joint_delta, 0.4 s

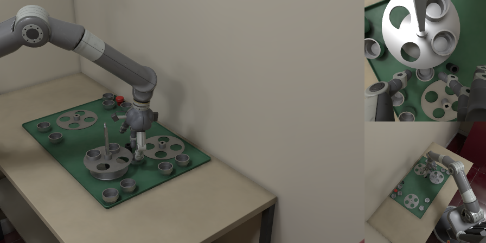R joints 1 61 9 69 -28 69 -108, 701 51 68, -15 0 -99, -13 99 2, 65, tips 0 -45 176, 30 121 160, 0 43 178, -30 122 159. Torso joints 841. Base. Camera 653 -1401 999, 13 86 -49, 99 -15 0

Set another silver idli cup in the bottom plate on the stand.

R499505499497501493505501t500500500i500505496m500500500r500503497 B500500500
